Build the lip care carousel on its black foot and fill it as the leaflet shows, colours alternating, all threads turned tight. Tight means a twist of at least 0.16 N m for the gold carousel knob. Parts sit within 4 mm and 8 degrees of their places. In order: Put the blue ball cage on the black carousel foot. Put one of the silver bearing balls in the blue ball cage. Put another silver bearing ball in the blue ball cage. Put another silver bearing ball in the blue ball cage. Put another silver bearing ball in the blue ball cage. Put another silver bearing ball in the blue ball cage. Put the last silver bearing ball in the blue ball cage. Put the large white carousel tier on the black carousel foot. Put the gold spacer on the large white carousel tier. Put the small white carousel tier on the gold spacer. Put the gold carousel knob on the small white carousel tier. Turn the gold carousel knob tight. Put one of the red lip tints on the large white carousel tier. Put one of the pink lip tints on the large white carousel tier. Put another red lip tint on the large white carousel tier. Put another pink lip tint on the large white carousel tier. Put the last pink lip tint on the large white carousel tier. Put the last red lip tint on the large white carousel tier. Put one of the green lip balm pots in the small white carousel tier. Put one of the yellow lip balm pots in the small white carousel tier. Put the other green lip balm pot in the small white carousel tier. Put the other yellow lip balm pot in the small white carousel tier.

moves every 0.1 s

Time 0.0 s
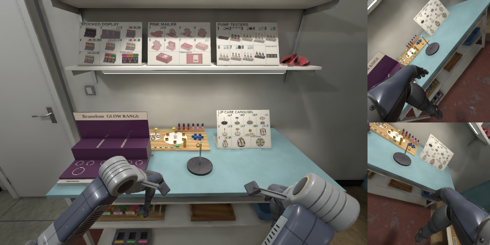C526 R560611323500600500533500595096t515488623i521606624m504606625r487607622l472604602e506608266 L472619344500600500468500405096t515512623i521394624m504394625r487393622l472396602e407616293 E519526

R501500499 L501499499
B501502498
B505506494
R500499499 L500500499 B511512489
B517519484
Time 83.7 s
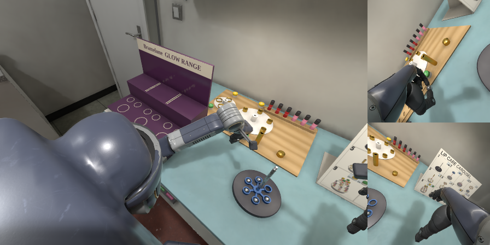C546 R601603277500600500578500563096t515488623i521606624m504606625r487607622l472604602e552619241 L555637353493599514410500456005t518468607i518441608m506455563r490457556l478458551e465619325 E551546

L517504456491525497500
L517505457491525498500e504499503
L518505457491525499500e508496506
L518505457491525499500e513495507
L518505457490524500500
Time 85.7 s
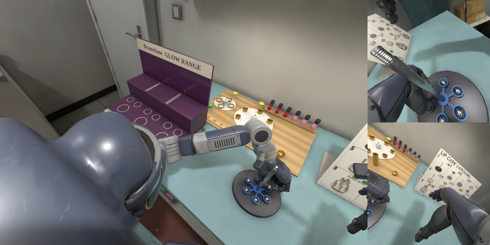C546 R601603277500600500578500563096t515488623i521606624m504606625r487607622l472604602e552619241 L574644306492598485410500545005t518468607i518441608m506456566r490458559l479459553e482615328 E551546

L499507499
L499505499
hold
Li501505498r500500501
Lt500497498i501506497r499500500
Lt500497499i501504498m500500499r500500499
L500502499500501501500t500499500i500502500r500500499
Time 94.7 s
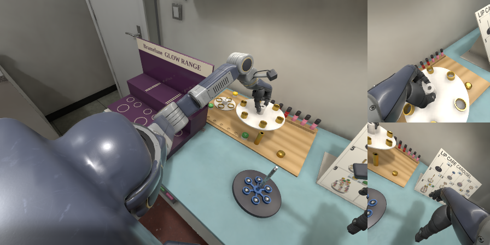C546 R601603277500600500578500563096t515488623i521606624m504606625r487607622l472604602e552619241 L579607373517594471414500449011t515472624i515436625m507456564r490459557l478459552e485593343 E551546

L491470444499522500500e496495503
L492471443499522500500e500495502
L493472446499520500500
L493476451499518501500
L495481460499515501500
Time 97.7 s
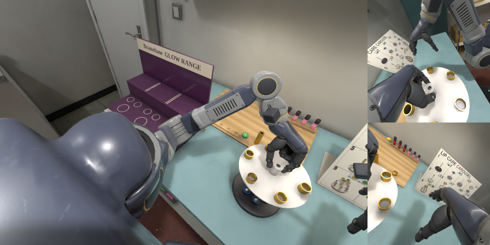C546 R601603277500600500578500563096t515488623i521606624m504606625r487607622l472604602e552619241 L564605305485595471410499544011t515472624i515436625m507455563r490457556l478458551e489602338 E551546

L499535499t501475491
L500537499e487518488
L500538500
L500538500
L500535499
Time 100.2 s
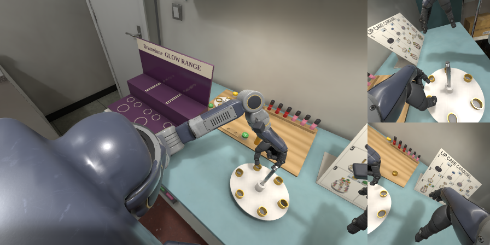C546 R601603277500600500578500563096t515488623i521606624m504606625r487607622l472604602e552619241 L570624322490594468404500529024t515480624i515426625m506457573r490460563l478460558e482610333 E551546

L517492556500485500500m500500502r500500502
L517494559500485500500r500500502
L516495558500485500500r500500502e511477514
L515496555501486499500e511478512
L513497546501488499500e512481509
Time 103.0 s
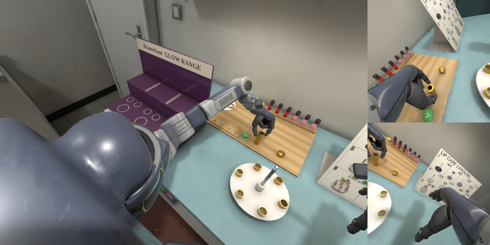C546 R601603277500600500578500563096t515488623i521606624m504606625r487607622l472604602e552619241 L582632361502594466400500495018t515476624i515430625m506457574r490460566l479461560e491600338 E551546

Lt500496500i500505500
Lt500495500
Li500506500
Lt500496500i500506500
Lt500497500i501506500
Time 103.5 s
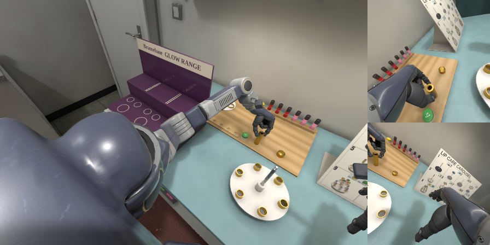C546 R601603277500600500578500563096t515488623i521606624m504606625r487607622l472604602e552619241 L582632361502594466400500495010t515471624i515436626m506457574r490460566l479461560e491600338 E551546

Lt500497500i501506500
Li500504499
Lt501493498i501508497m500500498r500499498l500500498
Lt501488496i502512495m500500497r500500497
Lt501487496m500500497l501500497
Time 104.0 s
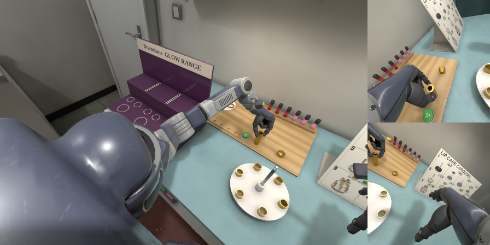C546 R601603277500600500578500563096t515488623i521606624m504606625r487607622l472604602e552619241 L582632361502594466400500495008t515471624i516439625m506457572r490460564l479461558e491600338 E551546

L500498499t501486496i502512496m500500497r500500497
L500492499m500500497r500500497l501499497
L499485497m500500497r500500497
L497474492m500500497r500500497l500500498
L495465485m500500497r500500497l500500498e493494505
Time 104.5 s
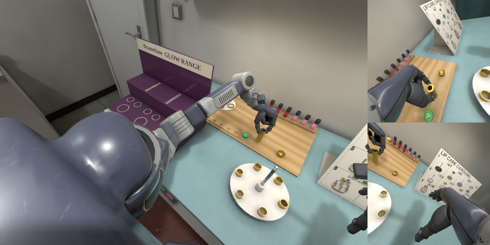C546 R601603277500600500578500563096t515488623i521606624m504606625r487607622l472604602e552619241 L581626359502594466400500495008t515470624i516439625m506456568r491460560l479460555e490599339 E551546

L491460475e489495505
L487458467500500500500m500500497r500499498l500499498e488498504
L485458461e490499503
L485459458e493498502
L484461456m500499498r499499499l500499499e496496503
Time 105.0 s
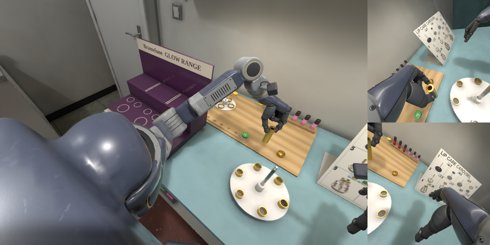C546 R601603277500600500578500563096t515488623i521606624m504606625r487607622l472604602e552619241 L575604342502594467400500494008t515470624i516439625m506456564r491459558l479459552e484597341 E551546

L484462455e499494504
L484463453e502492504
R500499499 L484465452r500499499e505490504
L485472453e507491503
L488480456e508493502
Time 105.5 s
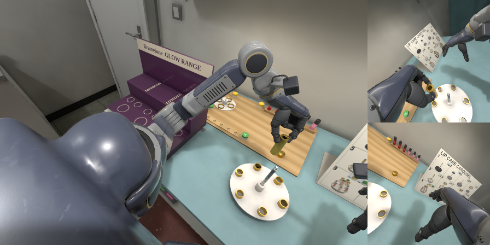C546 R601603277500600500578500563096t515488623i521606624m504606625r487607622l472604602e552619241 L565585315502594467400500494008t515470624i516439625m506455563r490458556l478458551e485593344 E551546

L492490465
L495498474
L498501485
L499501493
hold
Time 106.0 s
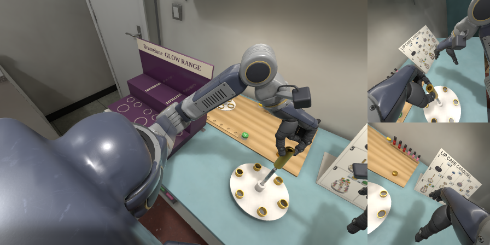C546 R601603277500600500578500563096t515488623i521606624m504606625r487607622l472604602e552619241 L563584305502594466400500494008t515470624i516439625m506455563r490458556l478458551e487593343 E551546

L500499498
Lt503487497r500499499
hold
hold
L500504498502500499500
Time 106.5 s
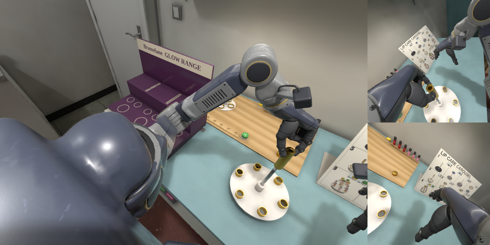C546 R601603277500600500578500563096t515488623i521606624m504606625r487607622l472604602e552619241 L563584305502594466400500494008t517470624i516439625m506455563r490457556l478458551e488593343 E551546

L500509498503500499500
L500510499
L500510499501500500500
L500511499
L500514499
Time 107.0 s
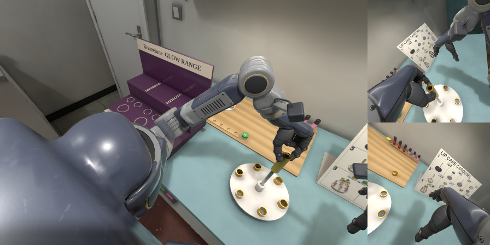C546 R601603277500600500578500563096t515488623i521606624m504606625r487607622l472604602e552619241 L564590305503595469400501494008t517470624i516439625m506455563r490457556l478458551e486597341 E551546

L499521499
L499529499
L500534498e485523487
L500535498e484522486
L499533498
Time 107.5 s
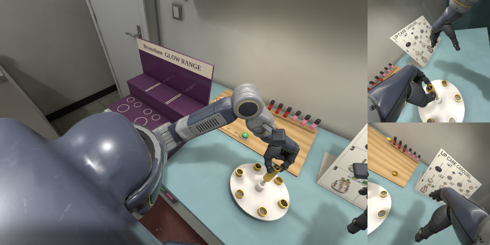C546 R601603277500600500578500563096t515488623i521606624m504606625r487607622l472604602e552619241 L564608305503595469400501495008t517470624i516439625m506455563r490457556l478458551e479608335 E551546

L500528498t500487496i501512497
L500520498
L500513498
L500506499
hold
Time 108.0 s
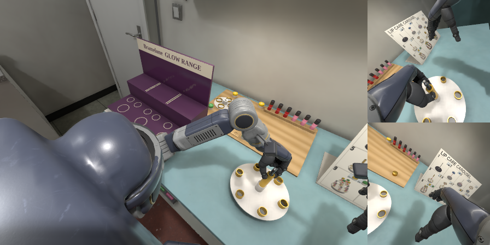C546 R601603277500600500578500563096t515488623i521606624m504606625r487607622l472604602e552619241 L564616305503595469400501494008t516470624i515439626m506455562r490457556l478458551e475615329 E551546

hold
Lt501490497i501509497
Lt500497499i500503499
Lt500501500i500499500
L500498499t500502500i500498500
L499492499t500503500i500497500
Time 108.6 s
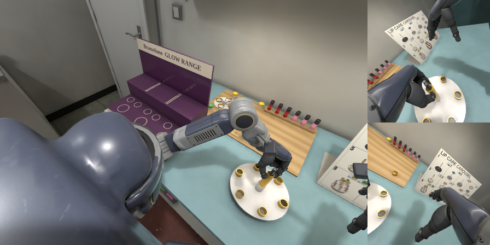C546 R601603277500600500578500563096t515488623i521606624m504606625r487607622l472604602e552619241 L564616305503595469400501494010t515471624i515437626m506455563r490457556l478458551e475615330 E551546

L499485499t500504500i499496500
L499482503t500509500i500490500m500501505r500502504l500501501
L497483511t500506500m500501504l500502505
L491490523m500501508r500502507l500501504
L484497535m500500506l500501503e482496504
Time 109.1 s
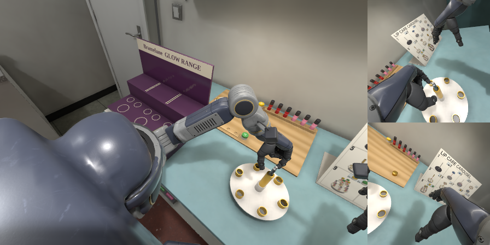C546 R601603277500600500578500563096t515488623i521606624m504606625r487607622l472604602e552619241 L562608311503595469400501494023t515479624i515427626m506457567r490459560l478460555e475610334 E551546

L478505544m500500506r500501504l501502503
L475511548m500500504r500500502l501501503
L476514544r500500502
L479514538r500500502
L485511527l500500502
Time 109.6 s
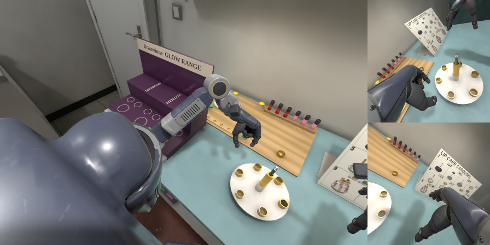C546 R601603277500600500578500563096t515488623i521606624m504606625r487607622l472604602e553619241 L550614335503595469400501495023t515480624i515426626m506457574r490460565l479461558e464612331 E551546

L490507517
L495504507l500500501e495498501
L498501501
L500499499
hold
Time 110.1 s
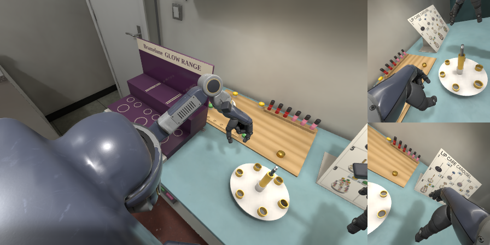C546 R601603277500600500578500563096t515488623i521606624m504606625r487607622l472604602e552619241 L547617340503595469400501494023t515480624i515426626m506457574r490460566l479461560e462612331 E551546

hold
hold
B500500495
B500500482
B500499465
B499498450
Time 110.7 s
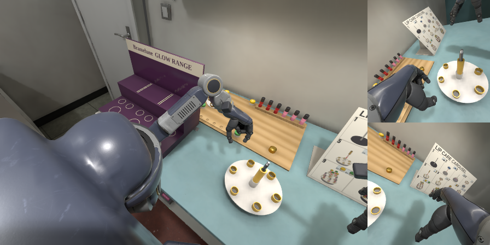C546 R602603277500600499578500563096t515488623i521606624m504606625r487607622l472604602e553619242 L548617340503595469400501494023t515480624i515426626m506457574r490460566l479461560e460612330 E551546

B499498441
B499499439
B499499445
B500499456
B500499473
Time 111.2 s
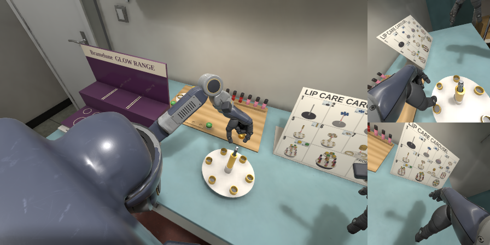C546 R601603277500600500578500563096t515488623i521606624m504606625r487607622l472604602e552619242 L547616340502595469400501495023t515480624i515426626m506457574r490460566l479461560e460612331 E551546

B500500490
hold
hold
hold
hold
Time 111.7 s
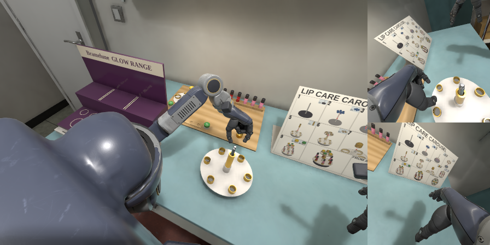C546 R601603277500600500578500563096t515488623i521606624m504606625r487607622l472604602e553619241 L547617340503595469400501494023t515480624i515426626m506457574r490460566l479461560e462612331 E551546

L497500505502498500500
L493501513505496500500
L488503525508492501500
L483504536511489502500
L479505544514487503500
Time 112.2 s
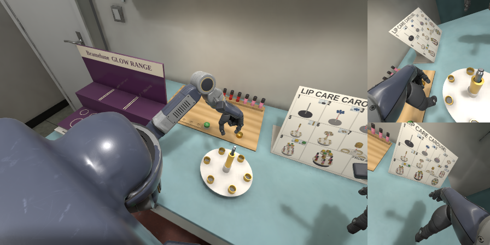C546 R601603277500600500578500563096t515488623i521606624m504606625r487607622l472604602e552619241 L541618354504598483402501481023t515480624i515426626m506457574r490460566l479461560e458612330 E551546

L477507550516485504500e485496499
L476507553516484505500e486494501
L476507555516484506500e490495502
L477508555516483507500e494495503
L477508555516483508500
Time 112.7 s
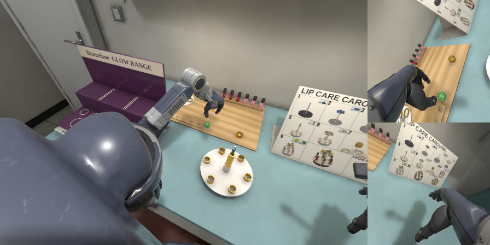C546 R602603277500600500578500563096t515488623i521606624m504606625r487607622l472604602e553619241 L528623386493599512412500452023t515480624i515426626m506457574r490460566l479461560e452609331 E551546

L477507555516483509500
L477508555515484510500
L478508556514484511500e507487512
L478509556513483512500e511485515
L477509556513483513500e516485516
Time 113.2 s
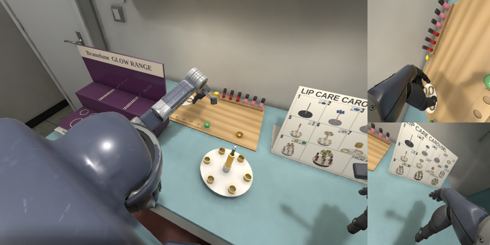C546 R602603277500600500578500563096t515488623i521606624m504606625r487607622l472604602e553619241 L514628419467589530432499427023t515480624i515426626m506457574r490460566l479461560e455603336 E551546

L477510555513484514500e521484516
L476510551512484513500e525483515
L476512544510485513500e528483514
L479511532507488511500
L483508520505492508500
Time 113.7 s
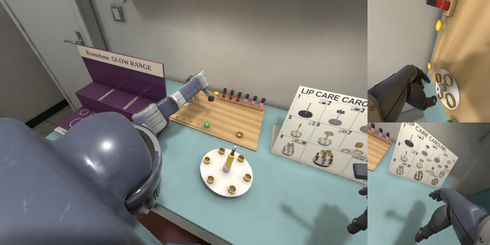C546 R601603277500600500578500563096t515488623i521606624m504606625r487607622l472604602e552619241 L500634443439573531454499411023t515480624i515426626m506457574r490460566l479461560e467595344 E551546

L490505510504496504500
L495502503502498502500
hold
hold
hold
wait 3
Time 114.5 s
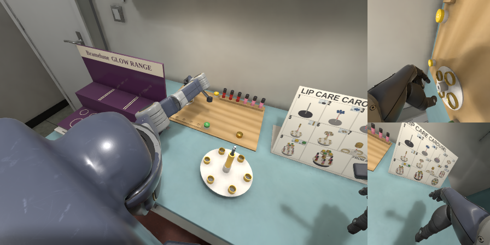C546 R601603277500600500578500563096t515488623i521606624m504606625r487607622l472604602e552619241 L498635445436571530457500410023t515480624i515426626m506457574r490460566l479461560e470594344 E551546

hold
hold
L500498498
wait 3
L500507498
L500515498501500499500
L500518498
L500517498
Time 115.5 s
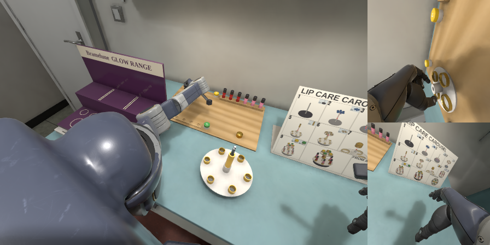C546 R601603277500600500578500563096t515488623i521606624m504606625r487607622l472604602e552619241 L498640444437571531457501410023t515480624i515426626m506457574r490460566l479461560e471596343 E551546

L500509498
hold
hold
L499499498
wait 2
L499499499
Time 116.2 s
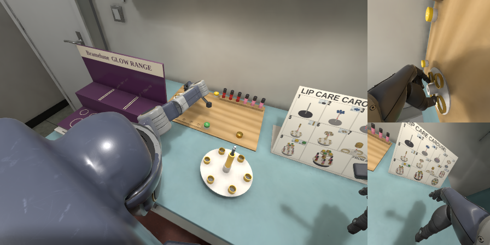C546 R601603277500600500578500563096t515488623i521606624m504606625r487607622l472604602e552619241 L498643444437571531457501410023t515480624i515426626m506457574r490460566l479461560e471596343 E551546

hold
hold
hold
Lt500495500i500506500
hold
Li500506500
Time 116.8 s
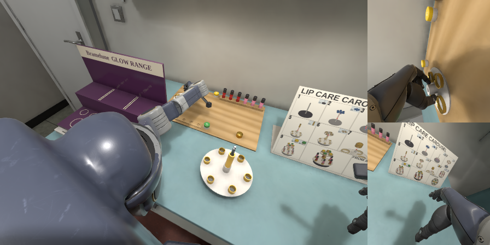C546 R601603277500600500578500563096t515488623i521606624m504606625r487607622l472604602e552619241 L498643444437571531457501410018t515476624i515430626m506457574r490460566l479461560e471596343 E551546

Lt500496500i500506500
Li500501499
Lt500496500
Lt500497499i500506498
Lt500491497i501513497m500500497r500499498l500499498
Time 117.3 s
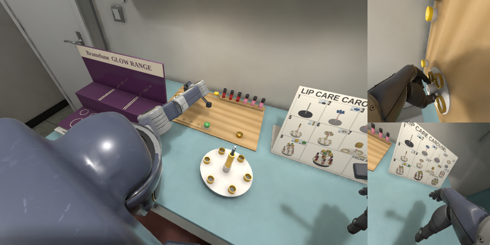C546 R601603277500600500578500563096t515488623i521606624m504606625r487607622l472604602e552619241 L498643444437571531457501410013t515473624i515433625m506457574r490460566l479461560e471596343 E551546

Lt501485495i502519495r500500497l501500497
Lt502484495m500500497l501500497
L500495498m500500497r500500497l501500497
L500488498500501500500t501484496m500500497r500500497
L500481496500505500500m500500497l500500498
